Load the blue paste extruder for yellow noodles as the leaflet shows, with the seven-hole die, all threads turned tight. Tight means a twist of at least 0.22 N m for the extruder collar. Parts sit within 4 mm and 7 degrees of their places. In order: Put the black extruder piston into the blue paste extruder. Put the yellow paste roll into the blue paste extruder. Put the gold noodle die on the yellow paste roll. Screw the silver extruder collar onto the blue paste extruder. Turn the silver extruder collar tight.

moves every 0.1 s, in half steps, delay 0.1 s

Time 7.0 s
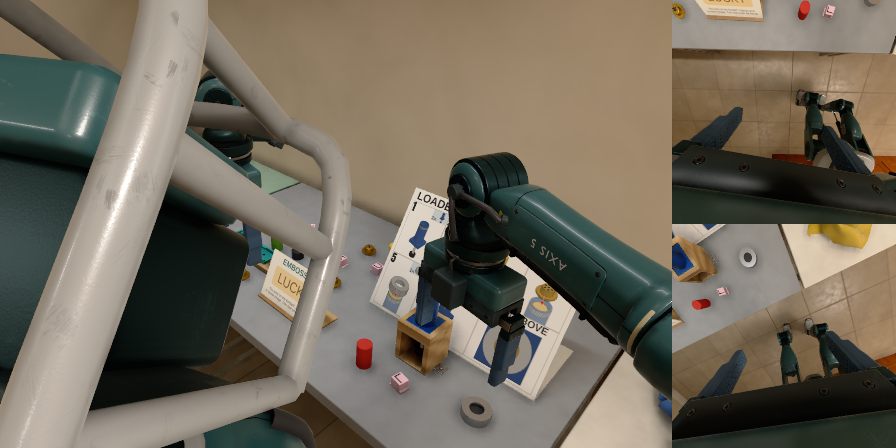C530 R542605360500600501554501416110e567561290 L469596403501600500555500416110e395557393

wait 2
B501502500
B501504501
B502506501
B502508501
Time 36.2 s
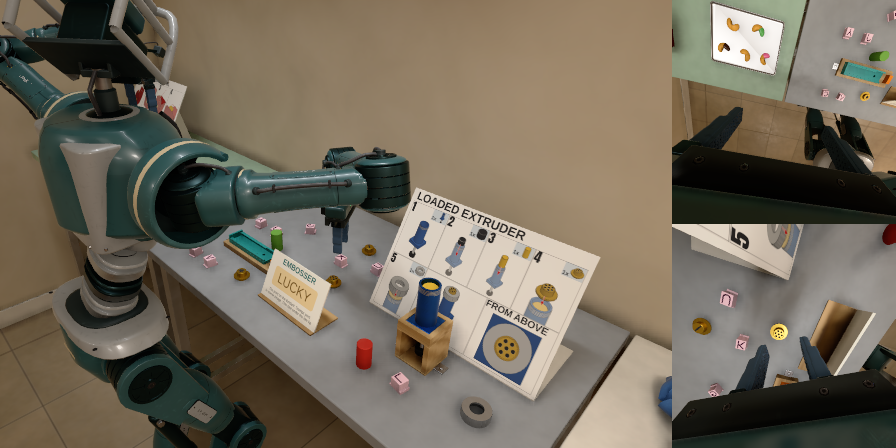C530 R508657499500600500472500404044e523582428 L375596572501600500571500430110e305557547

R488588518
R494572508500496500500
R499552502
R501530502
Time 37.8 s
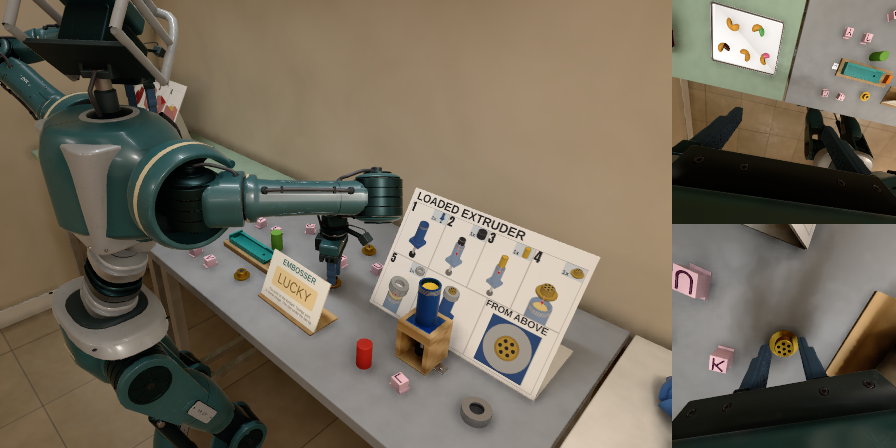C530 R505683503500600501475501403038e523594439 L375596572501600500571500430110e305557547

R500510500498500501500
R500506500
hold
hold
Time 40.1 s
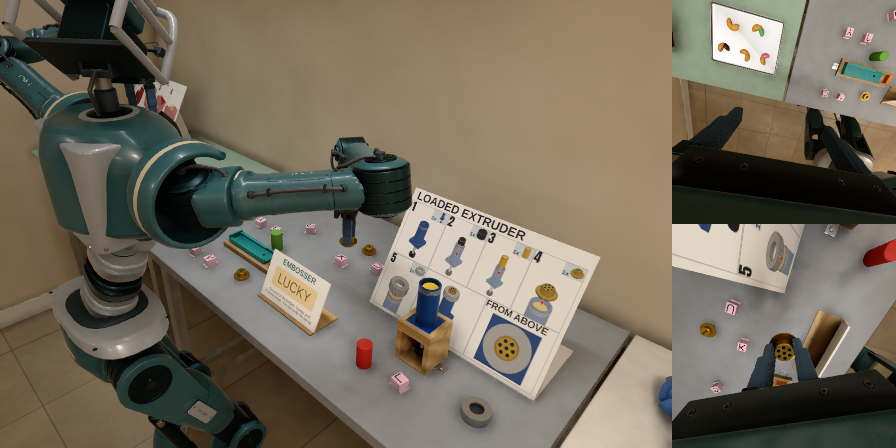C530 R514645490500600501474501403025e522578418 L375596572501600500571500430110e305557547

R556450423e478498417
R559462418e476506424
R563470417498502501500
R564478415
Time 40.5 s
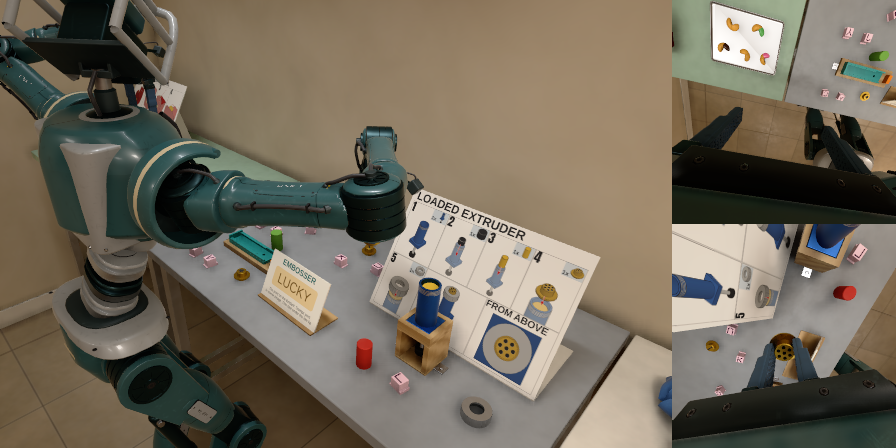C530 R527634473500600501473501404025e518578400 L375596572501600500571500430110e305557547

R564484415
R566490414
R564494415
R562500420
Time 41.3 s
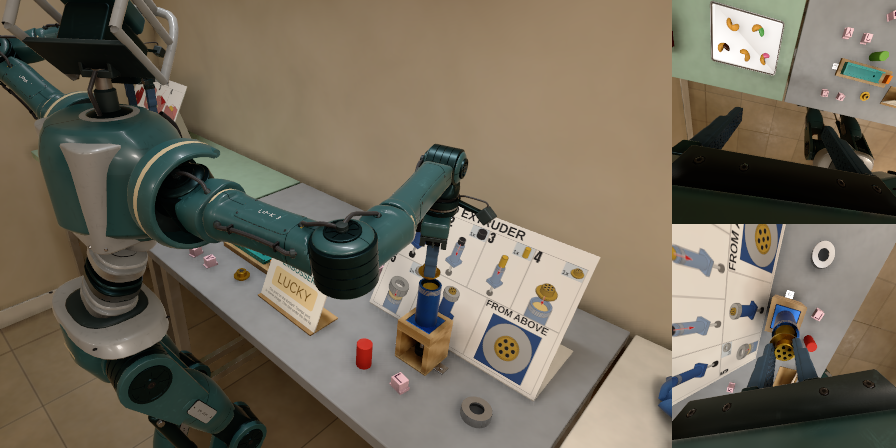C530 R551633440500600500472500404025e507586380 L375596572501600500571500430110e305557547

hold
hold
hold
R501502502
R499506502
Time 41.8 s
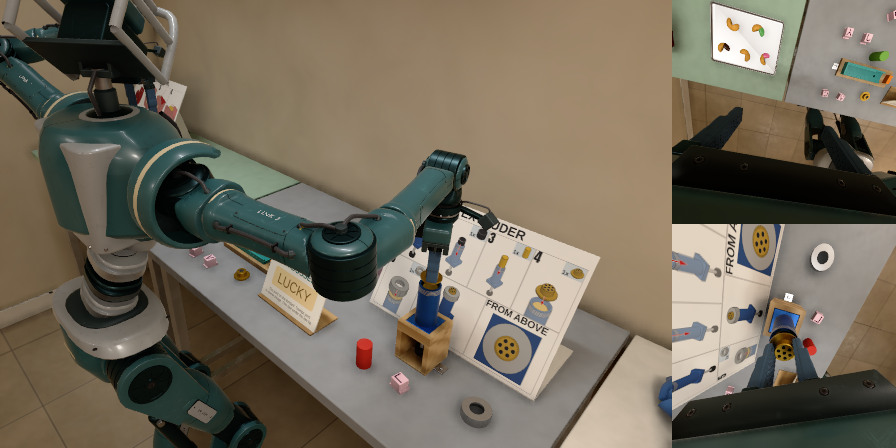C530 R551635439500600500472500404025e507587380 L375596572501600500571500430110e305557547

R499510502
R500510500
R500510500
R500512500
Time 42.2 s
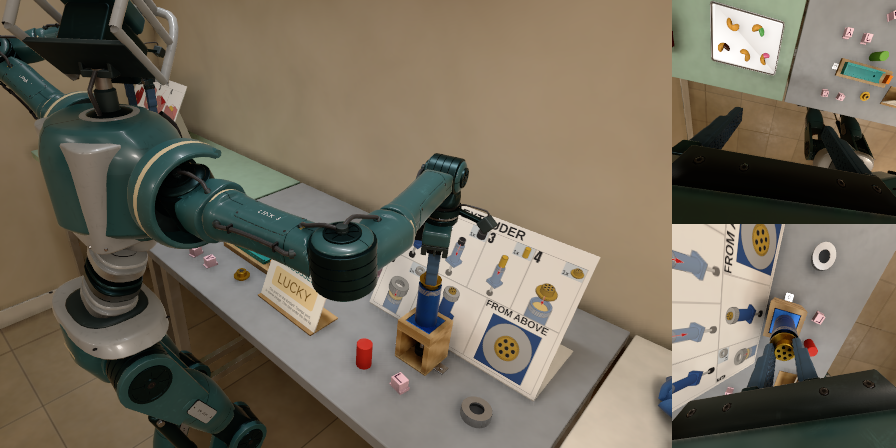C530 R551637440500600500472500404025e507587380 L375596572501600500571500430110e305557547

R498510501
hold
hold
R500500500500500500515
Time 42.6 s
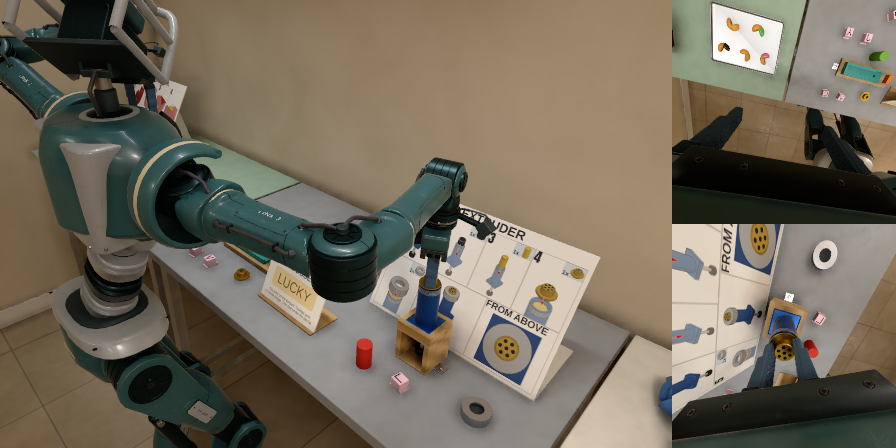C530 R551638440500600500472500404025e507587380 L375596572501600500571500430110e305557547

hold
hold
hold
R500500500501500502533
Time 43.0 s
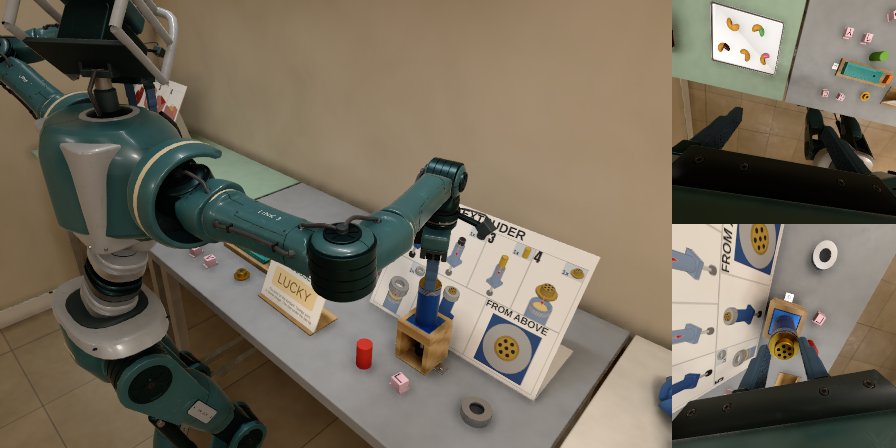C530 R551638440500600500472500404040e507587380 L375596572501600500571500430110e305557547

R500488500
R502472499500500500500
R510460483
R521458461
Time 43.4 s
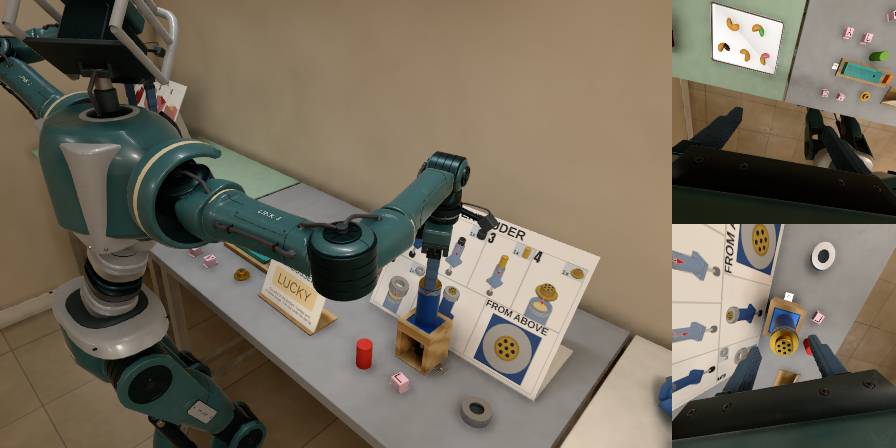C530 R552634439500600500472500404071e507587380 L375596572501600500571500430110e305557547

R535478437
R545502420
R545524414
R544538416
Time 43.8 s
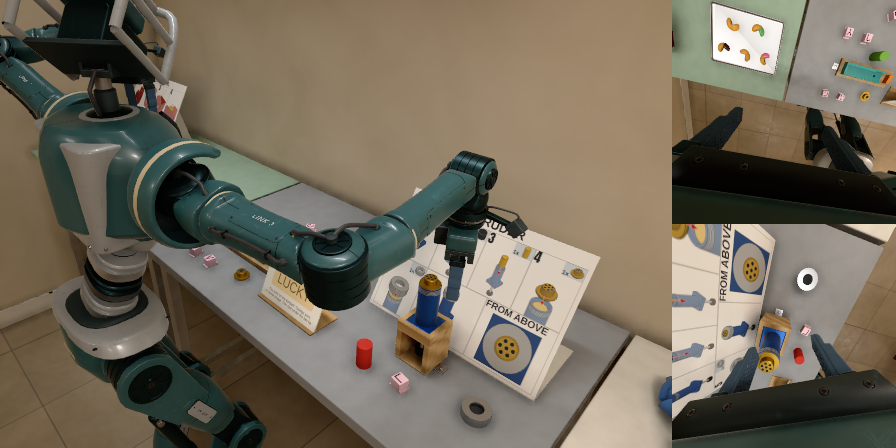C530 R560631424499600501472500404073e504588377 L375596572501600500571500430110e305557547

R540556425
R535572435
R527584447
R520592459
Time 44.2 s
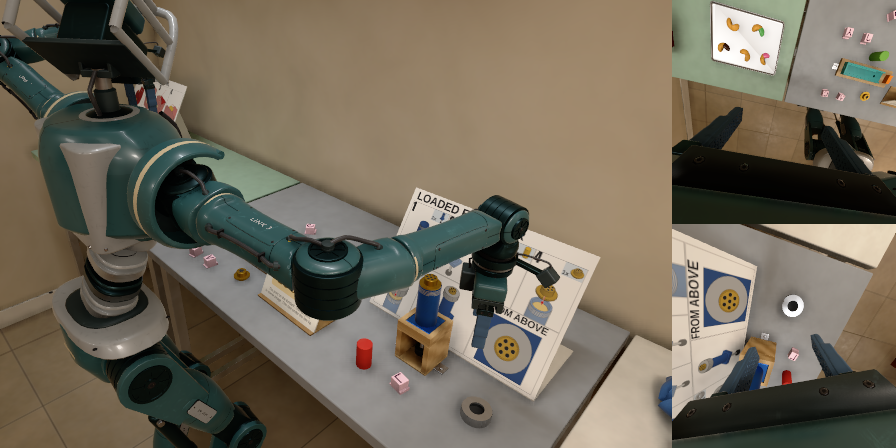C530 R568645409499600500472500404073e502590374 L375596572501600500571500430110e305557547

R515598471
R511602479
R507596486
R502586493
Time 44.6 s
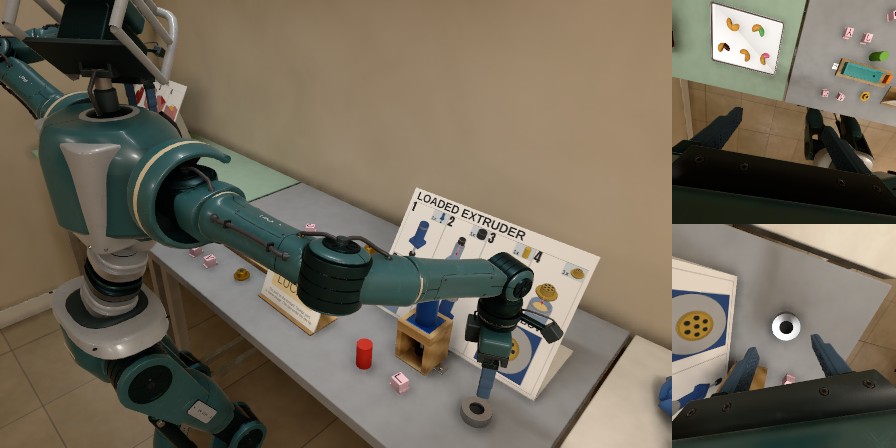C530 R571667403499600500472500404073e504590376 L375596572501600500571500430110e305557547

R499568498
R500548500
R500524500
hold
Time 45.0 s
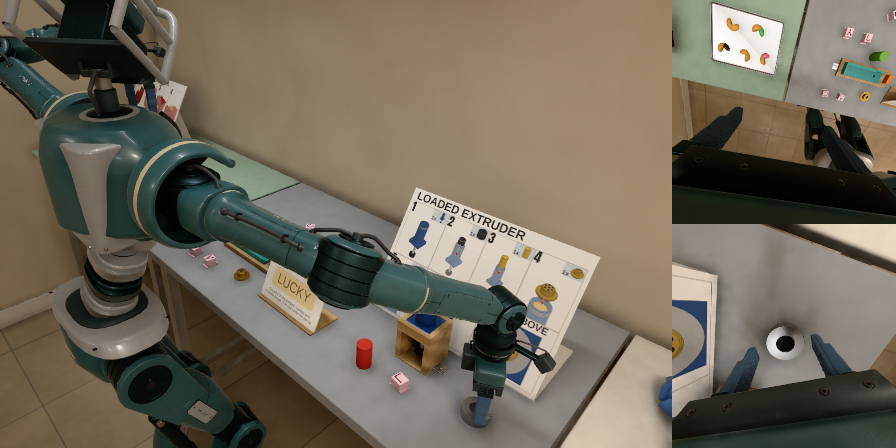C530 R571680402499600500472500404073e508592381 L375596572501600500571500430110e305557547

R500500500
R500500500
R500500500500498500494
R500504500
R500508500
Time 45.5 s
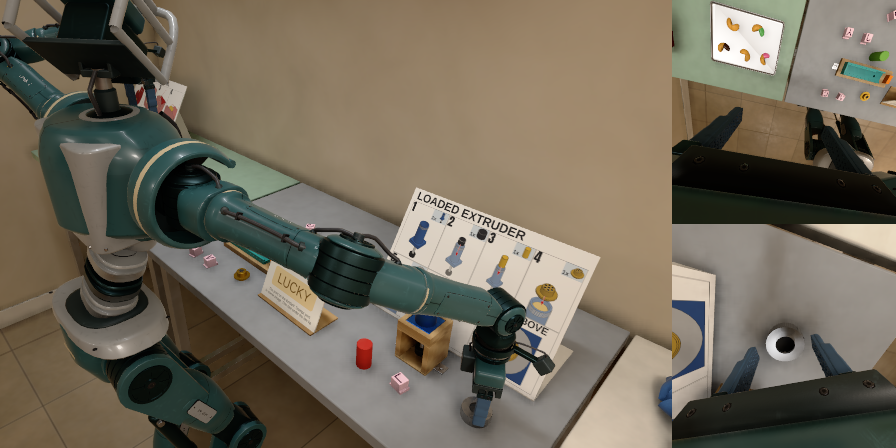C530 R571680402500600500472500404070e508592381 L375596572501600500571500430110e305557547

R500510500
R500512500
R498512501
R498510501
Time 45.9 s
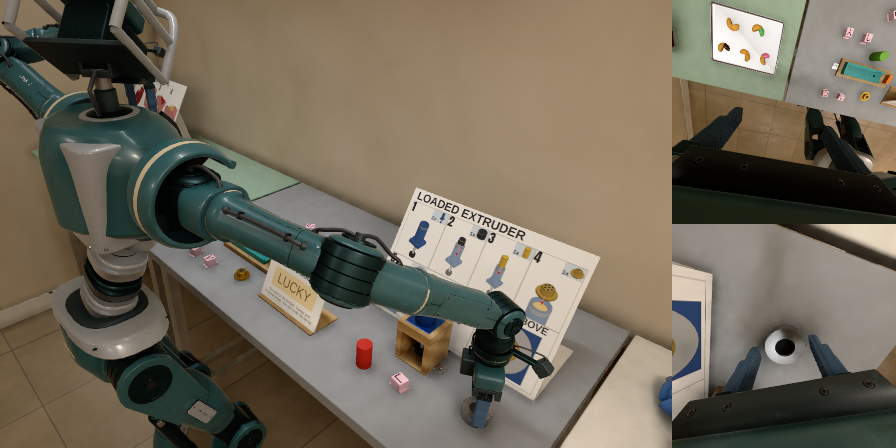C530 R571682402500600500473500404067e508592382 L375596572501600500571500430110e305557547

R499510498
R499512498
R500512500
R500512500
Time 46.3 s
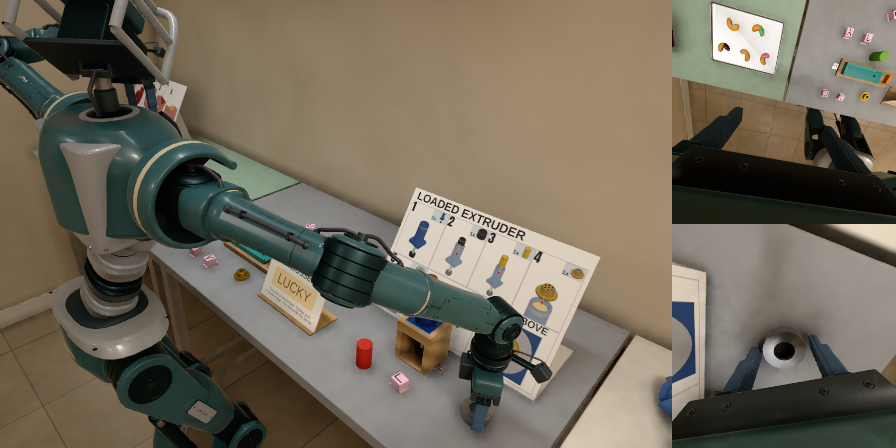C530 R571685402500600500473500404067e509593383 L375596572501600500571500430110e305557547

R500508500499500498500
hold
hold
R500500500500502500478
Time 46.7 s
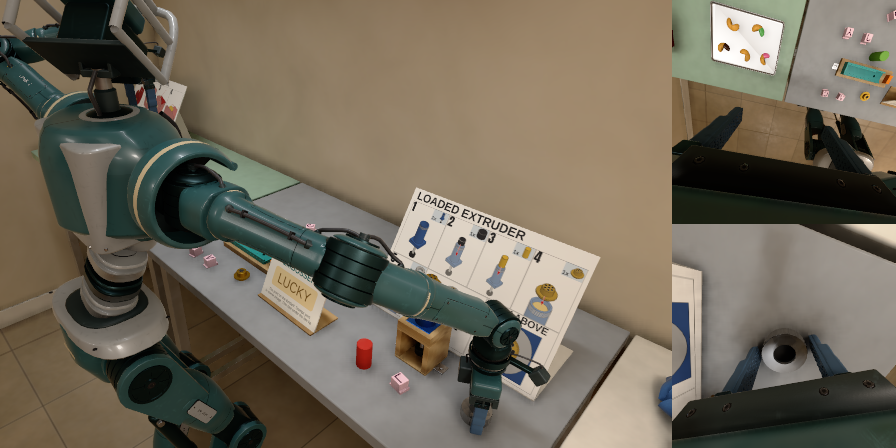C530 R571687402501600500473500404067e509593383 L375596572501600500571500430110e305557547

hold
hold
hold
hold
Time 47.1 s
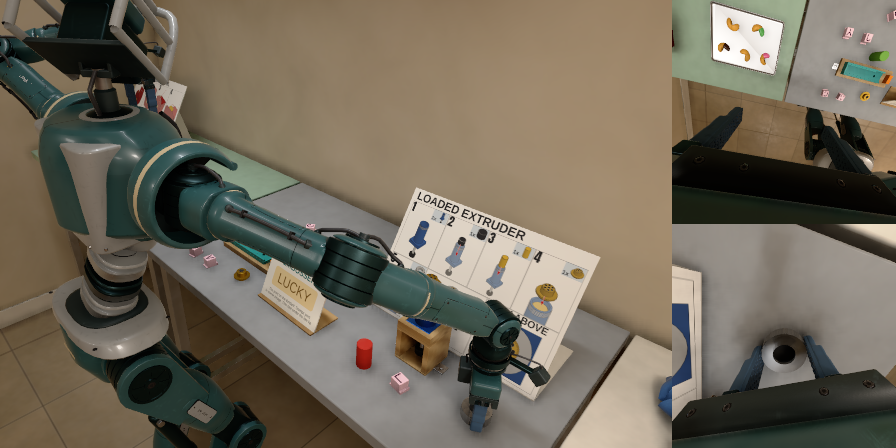C530 R571687402501600500472500404054e509593383 L375596572501600500571500430110e305557547

hold
R500484500
R500464500500496500500
R499440502500486500500
R499422504501476502500
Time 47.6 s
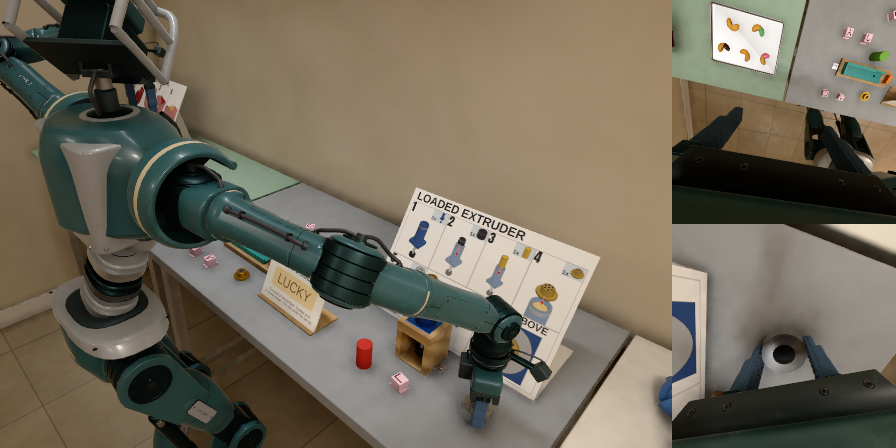C530 R571683402501600500473500404054e508592381 L375596572501600500571500430110e305557547

R498408507501470502500
R495400512500468500500
R489398521500466500500
R485398529498466501500
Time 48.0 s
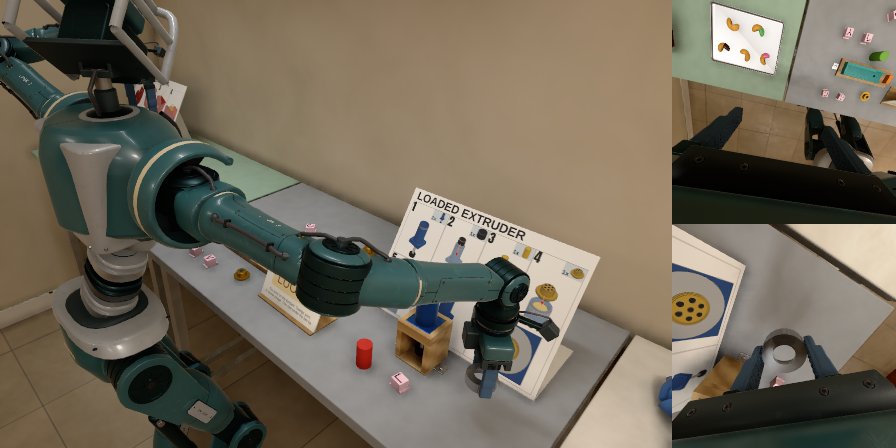C530 R570663404501600500494500400054e503590375 L375596572501600500571500430110e305557547

R482404540499466502500
R476414550501466502500
R467426563501466502500
R461438572501466502500
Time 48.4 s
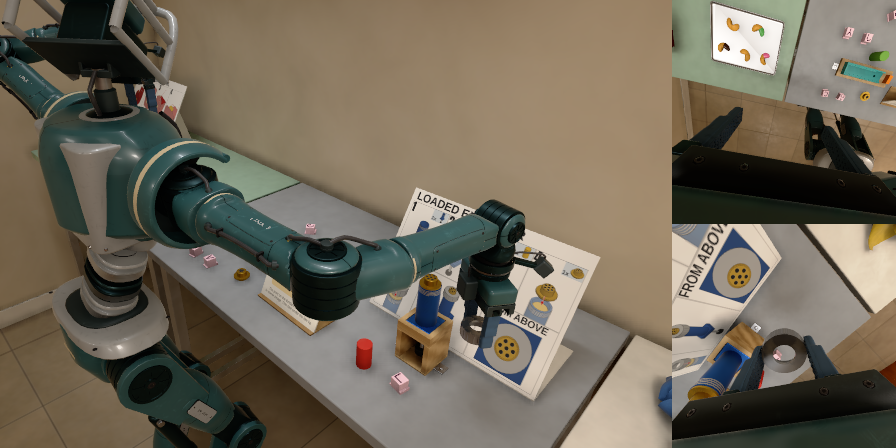C530 R566642412500600500520500402054e501589374 L375596572501600500571500430110e305557547

R457454582501466502500
R455470588500466500500
R454490585500466500500
R459506573501468502500
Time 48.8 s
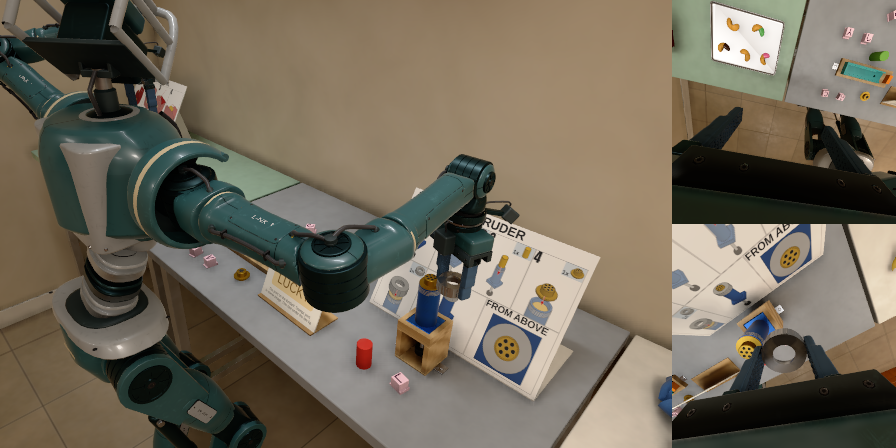C530 R557632429501600500544499410054e504588377 L375596572501600500571500430110e305557547

R477522545501480502500
R492530517501492502500
R499520502
R500508500502500499500
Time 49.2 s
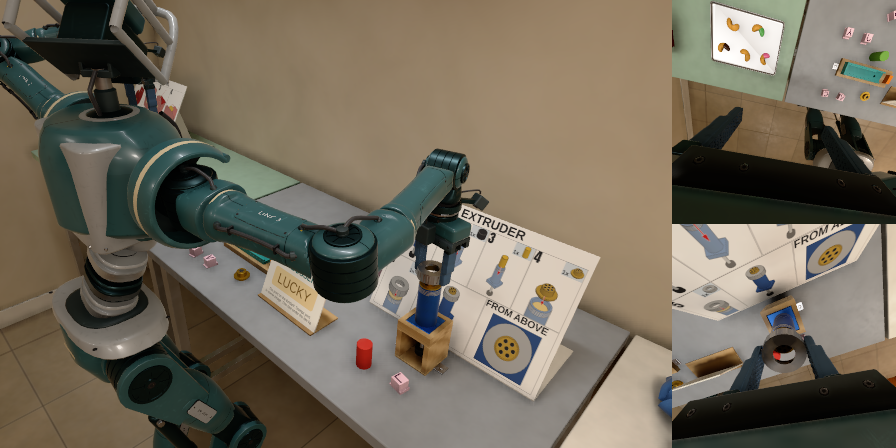C530 R551635439500600499558500419054e507588380 L375596572501600500571500430110e305557547

hold
hold
hold
R500504500
R500508500
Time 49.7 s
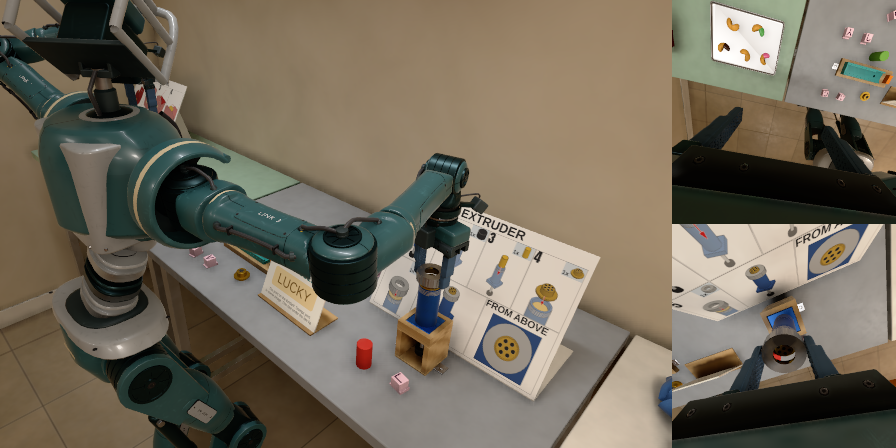C530 R551636439500600500558500419054e507588380 L375596572501600500571500430110e305557547

R500510500
R500510500
R500512500
R500512500
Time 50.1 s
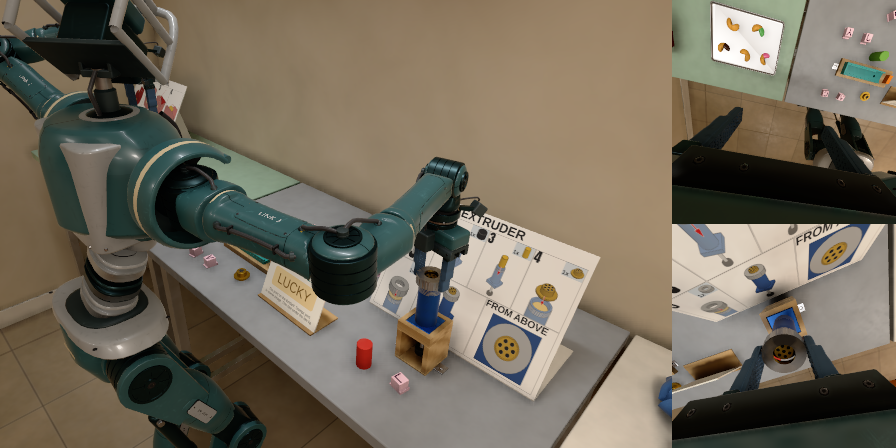C530 R551638440500600500558500419054e507588380 L375596572501600500571500430110e305557547

R500510500
hold
R502502499500500500500
hold
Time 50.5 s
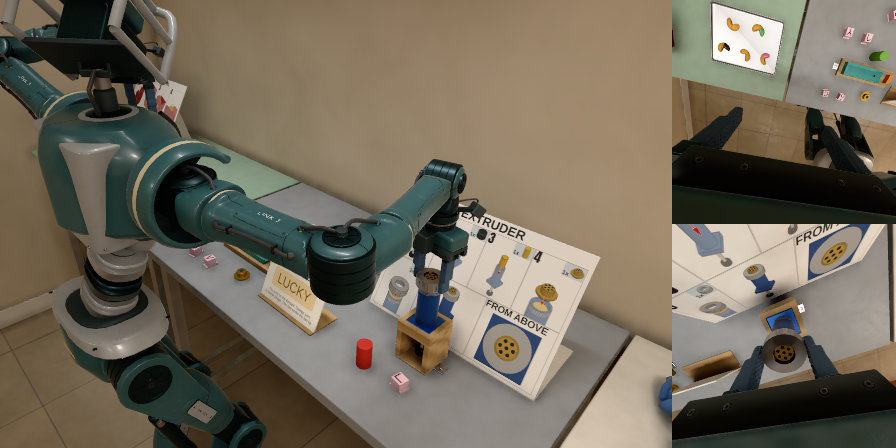C530 R551639440501600500558499419054e507588380 L375596572501600500571500430110e305557547

hold
hold
R498498501
hold
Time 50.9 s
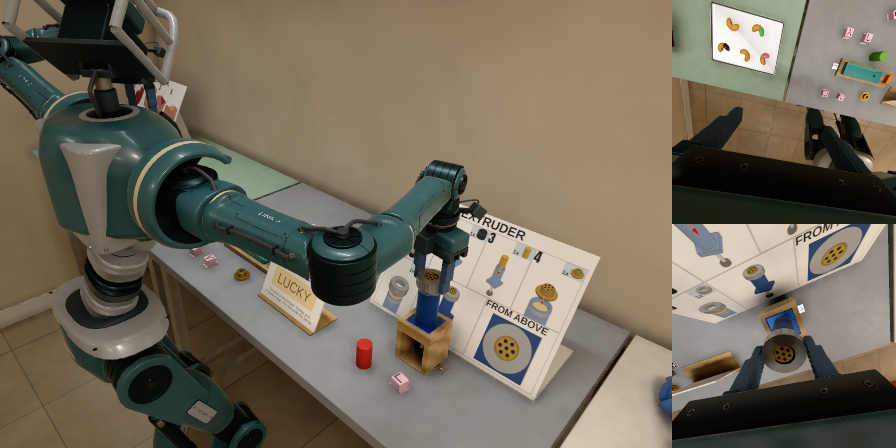C530 R551639439501600500558500419054e507588379 L375596572501600500571500430110e305557547

hold
R500496500501500502500
R501494502
R501498502499500502500
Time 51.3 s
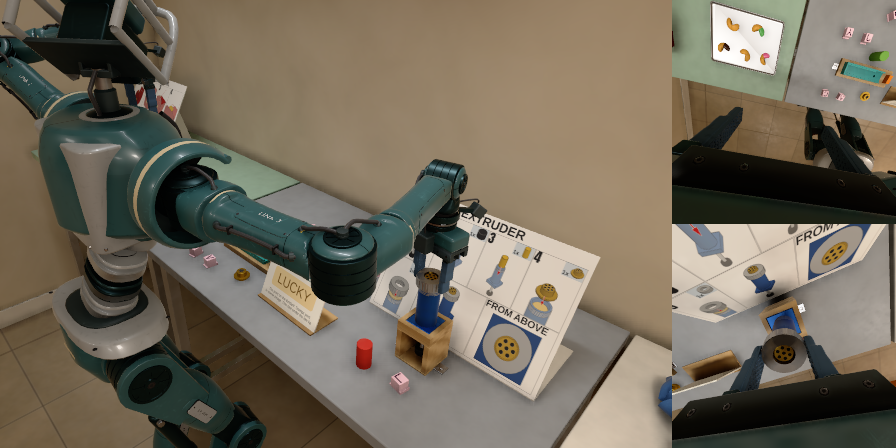C530 R551639440500600500558500419054e507588379 L375596572501600500571500430110e305557547

R500504500
R500508500
R500508500
R500506500
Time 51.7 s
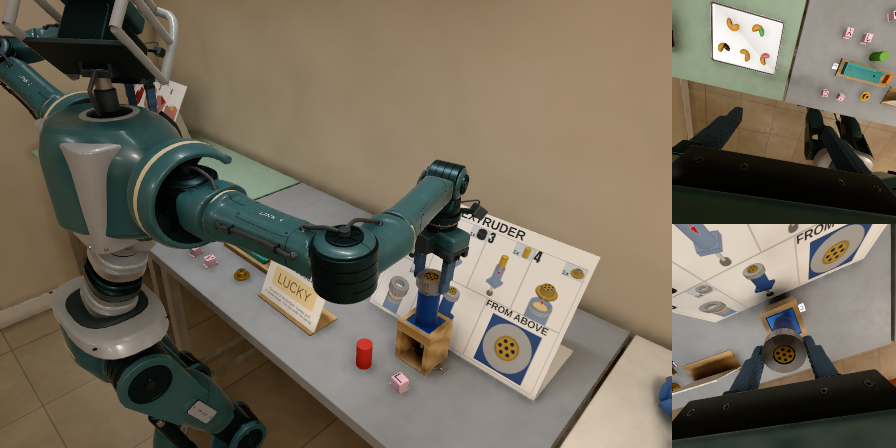C530 R551640440499600500558500419054e507588380 L375596572501600500571500430110e305557547

hold
hold
R500502500500522500500
R500502500500550500500
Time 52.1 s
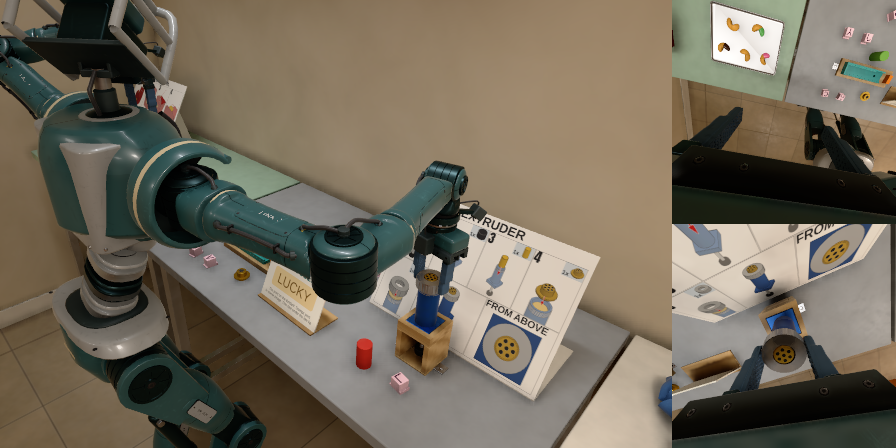C530 R551640440500600499556500417054e507588380 L375596572501600500571500430110e305557547

R500502500500576500500
R501504502500596500500
R501504502500604500500
R501504502500604500500
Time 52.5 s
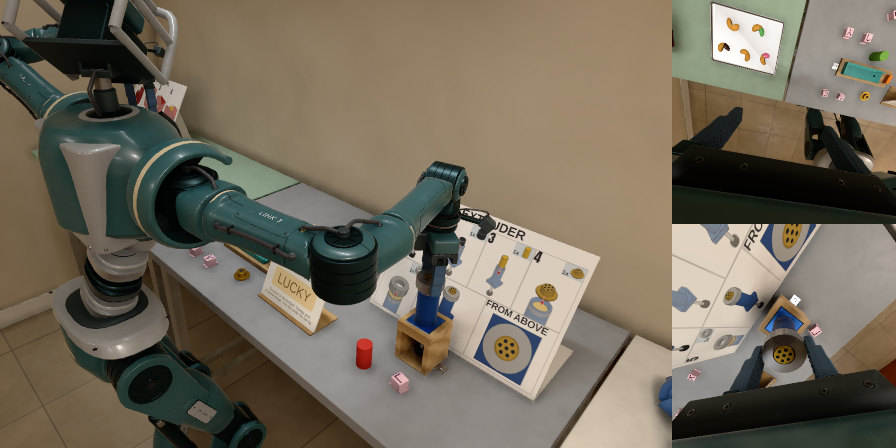C530 R551640440499600500498500400054e507589380 L375596572501600500571500430110e305557547

R501504502498604501500
R501504502498606501500
R501504502498606499500
R500504500498606499500
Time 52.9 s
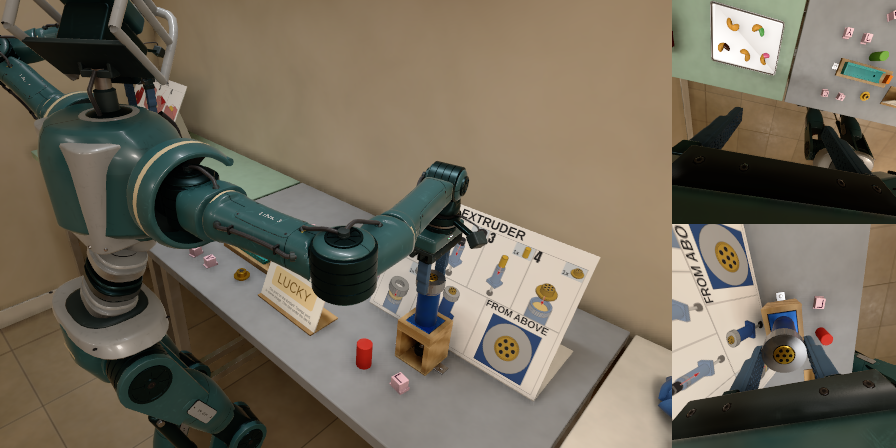C530 R551640440499600500427499432054e507589380 L375596572501600500571500430110e305557547

R499504502500604500500
R501504502500604500500
R501504502498606501500
R501504502498606501500
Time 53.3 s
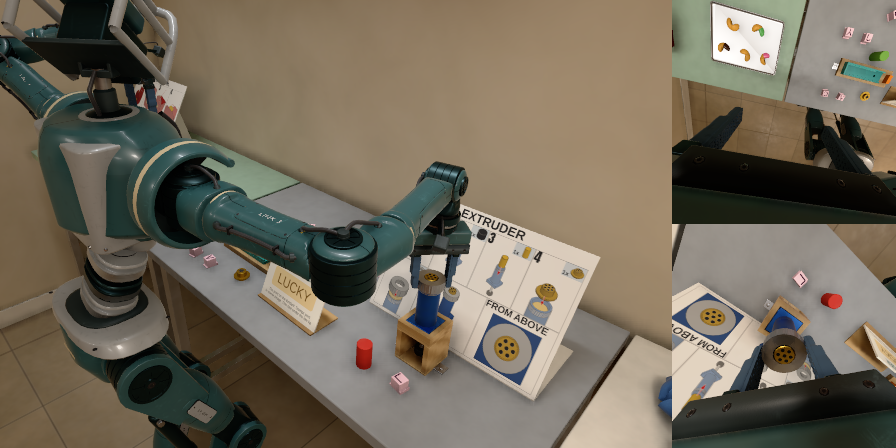C530 R551640439500600500400500505054e507589380 L375596572501600500571500430110e305557547

R501504502500606500500
R501504502500606500500
R501504502500604500500
R501504502500604500500
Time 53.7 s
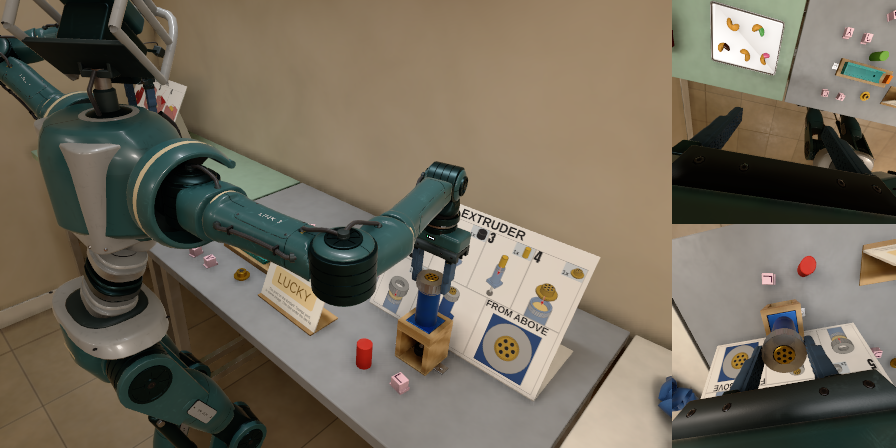C530 R551640440500600500434500575054e507589380 L375596572501600500571500430110e305557547

R500504500500606500500
R500504500500606500500
R500504500500606500500
R501504502498606501500
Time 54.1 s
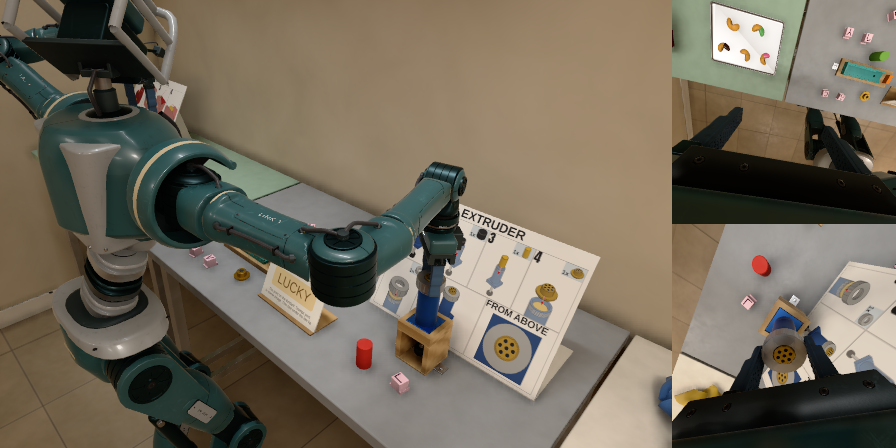C530 R551640440500600500508500600054e507589380 L375596572501600500571500430110e305557547

R502504501499604502500e502494501
R502504499501604502500
R500504500500606500500
R500504500498606501500
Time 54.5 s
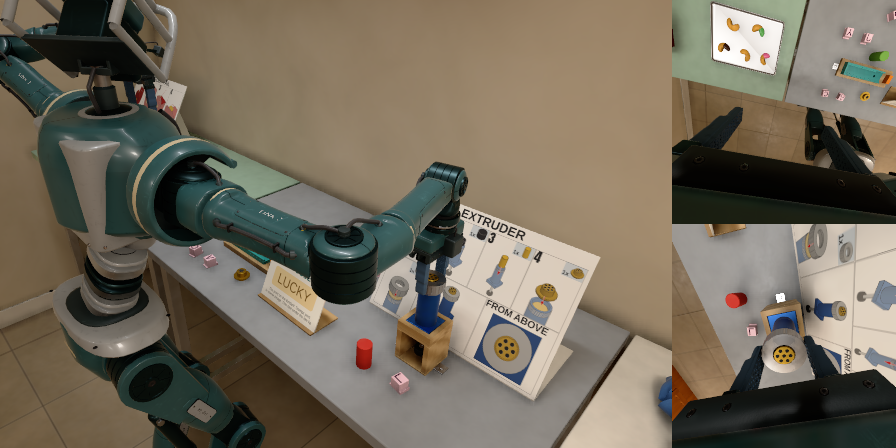C530 R551640440500600500577500564054e507588380 L375596572501600500571500430110e305557547

R502504499498606501500
R500504500498602501500
R499504498500582500500
R499504498501554502500
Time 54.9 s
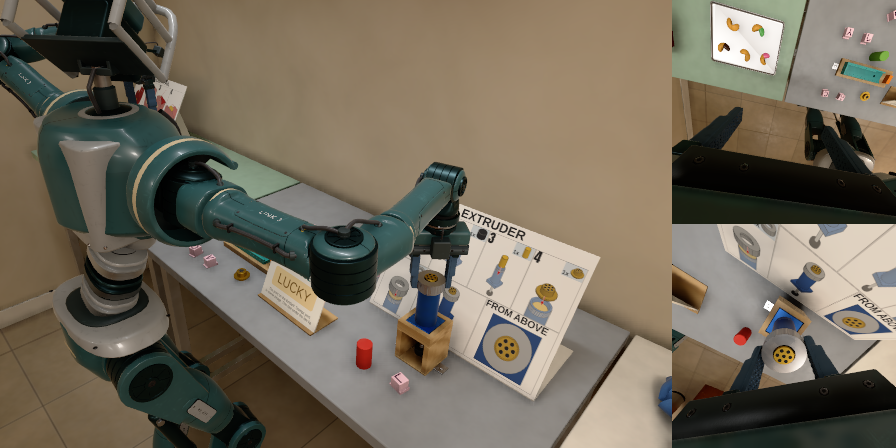C530 R551640440500600500600500493054e507589380 L375596572501600500571500430110e305557547

R500502500499528502500
hold
hold
R499504498501494502511
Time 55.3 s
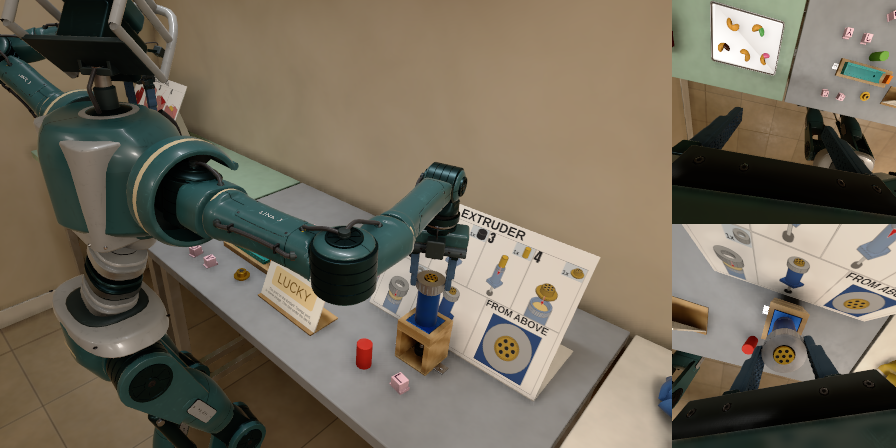C530 R551641440500600500597500474054e507589380 L375596572501600500571500430110e305557547

R500504500501482502500
R500502500501446502500
R500498500500410500500
R500498500500396500500
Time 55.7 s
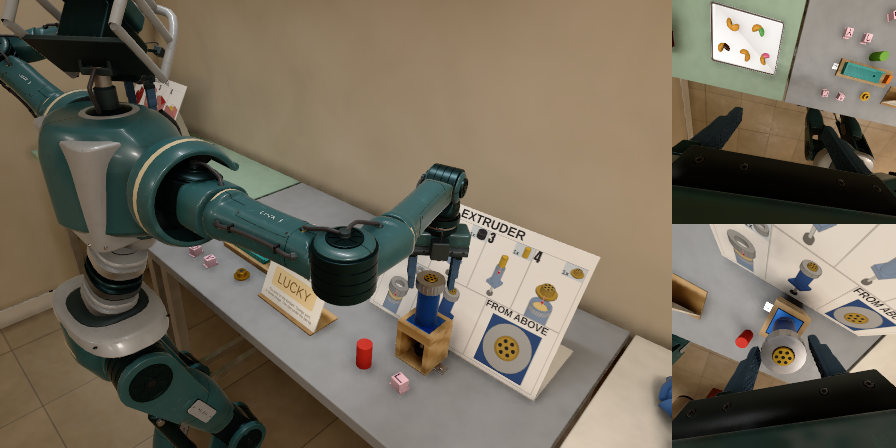C530 R551641440499600500600501503065e507589380 L375596572501600500571500430110e305557547

R500500500502394501500
R500500500502392501500
R500500500500394500500
R500500500500392500500
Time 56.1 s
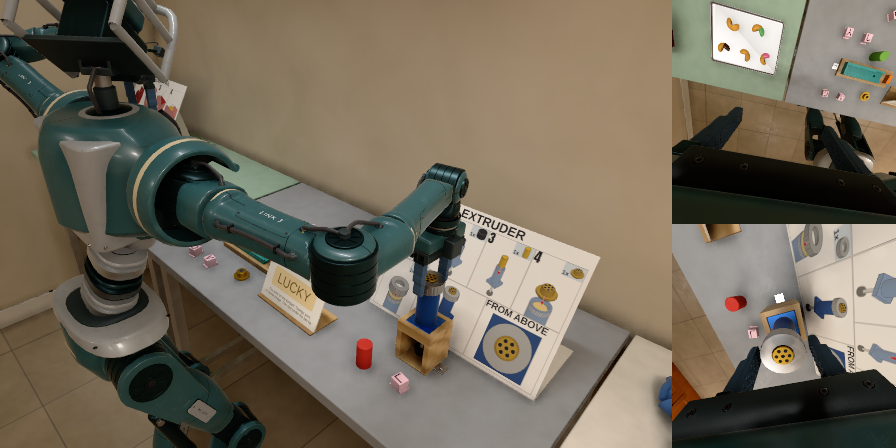C530 R551641440499600500567501574065e507589380 L375596572501600500571500430110e305557547

R501500502502392499500
R500500500502394499500
R499500498502394499500
R500500500502392499500
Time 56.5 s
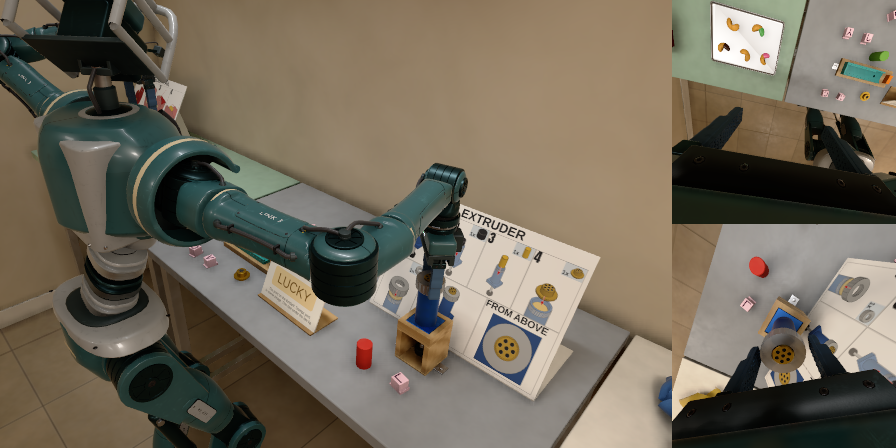C530 R551641440500600500492500600065e507589380 L375596572501600500571500430110e305557547

R501500502500392500500
R500500500500392500500
R500500500501394502500
R500500500502394501500
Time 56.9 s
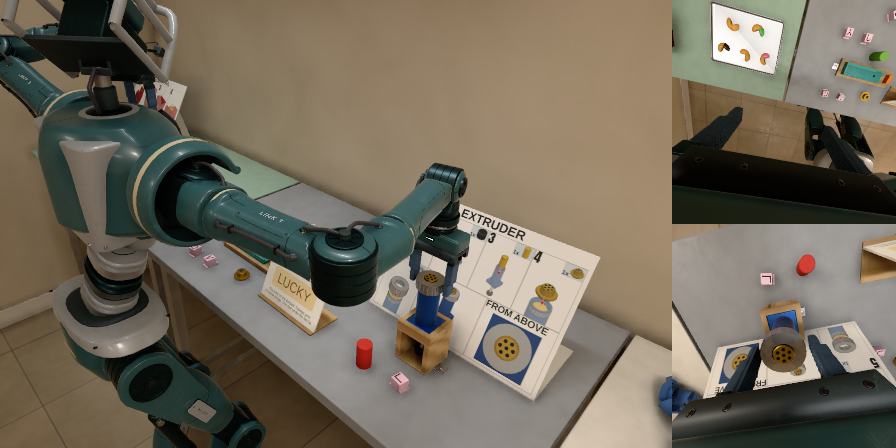C530 R551641440500600499422500562065e507589380 L375596572501600500571500430110e305557547

R500500500502394499500
R500500500502394499500
R500500500500392500500
R500500500500394500500
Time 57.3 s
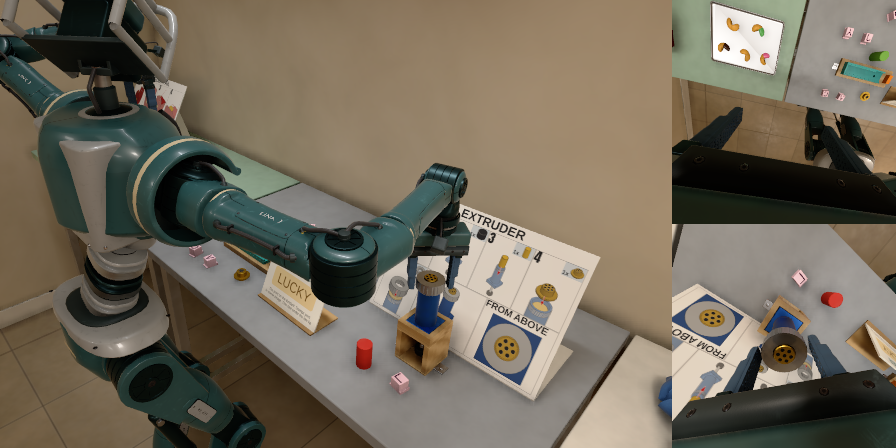C530 R551641440500600500401500486065e507589380 L375596572501600500571500430110e305557547

R500500500501394502500
R500500500501394502500
R500502500502392499500
R500500500502392499500
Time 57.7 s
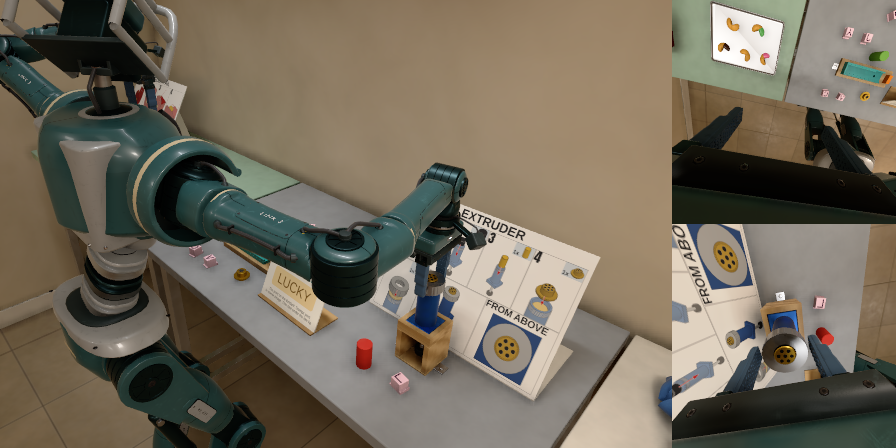C530 R551641440499600500442499419065e507590380 L375596572501600500571500430110e305557547

R500500500500398500500
R500500500500418500500
R500500500501446502480
hold
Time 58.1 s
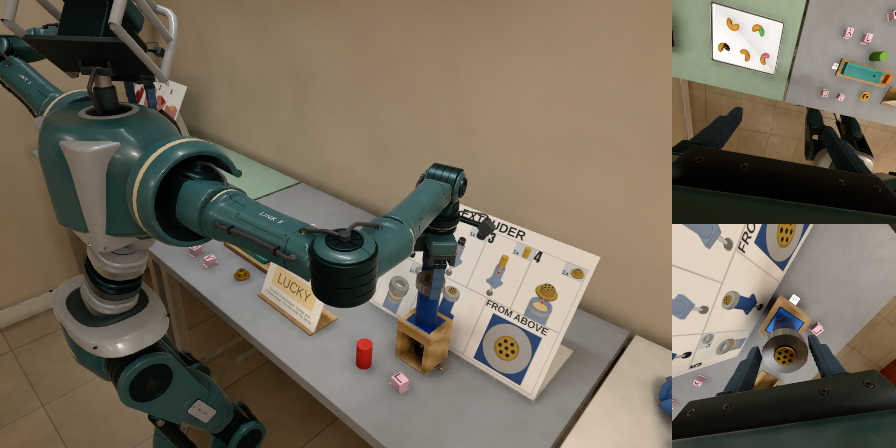C530 R551641440500600500506500400065e507590380 L375596572501600500571500430110e305557547

R500500500500508500500
R500500500499552498500
R500500500499590498500e499494498
R500502500500606500500
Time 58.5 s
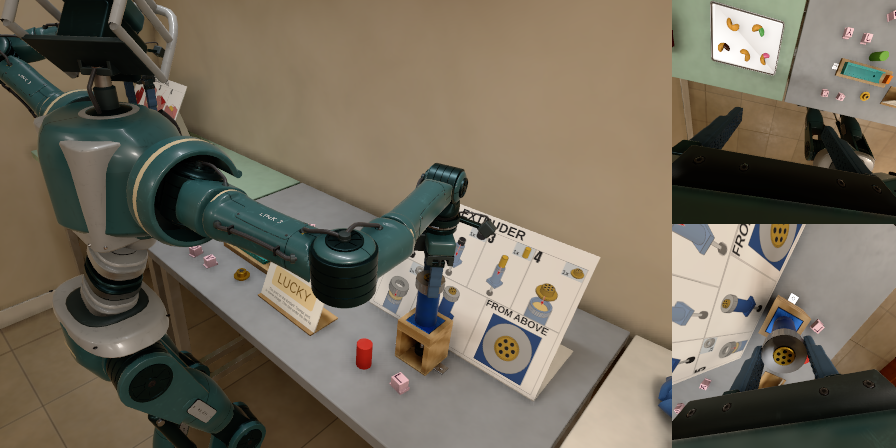C530 R551641440500600500485500401054e507590380 L375596572501600500571500430110e305557547

R500502500498606501500
R501502502498606501500
R500502500498606501500
R500502500498608501500
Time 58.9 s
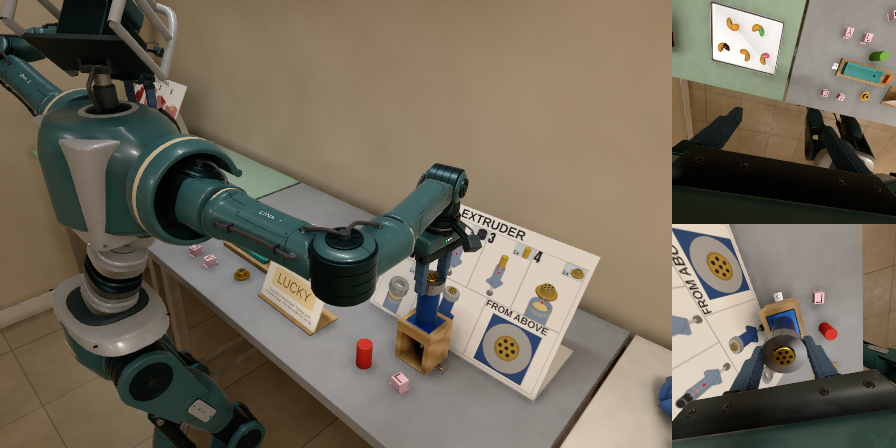C530 R551641440499600500418500442054e507589380 L375596572501600500571500430110e305556547

R500502500498608501500
R498502501498606501500
R498502501498606501500
R500502500498606501500
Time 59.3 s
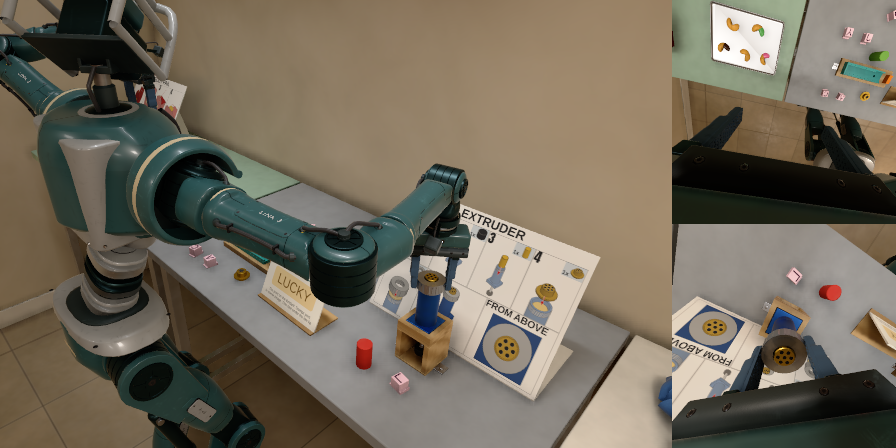C530 R551641440500600500402500520054e507589380 L375596572501600500571500430110e305556547

R500502500498608501500
R500502500498608501500
R500502500499608502500
R500502500499606502500
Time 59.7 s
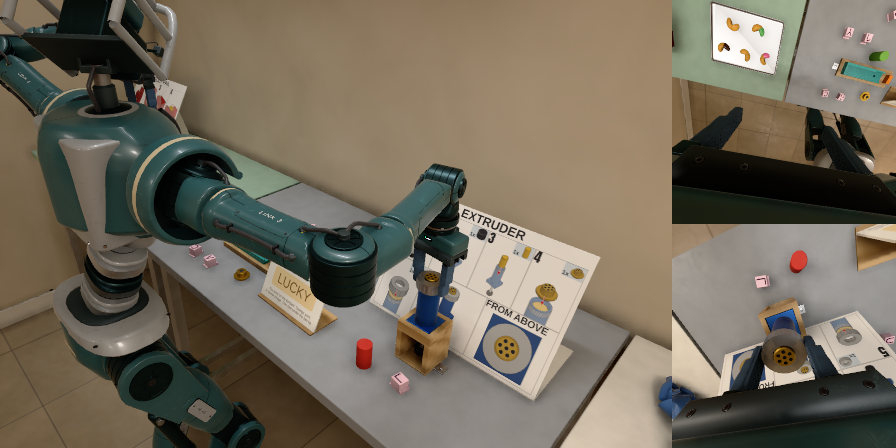C530 R551641440500600500447501585054e507589380 L375596572501600500571500430110e305556547

R501502502500606500500
R500502500500608500500
R500502500500608500500
R500502500498608501500
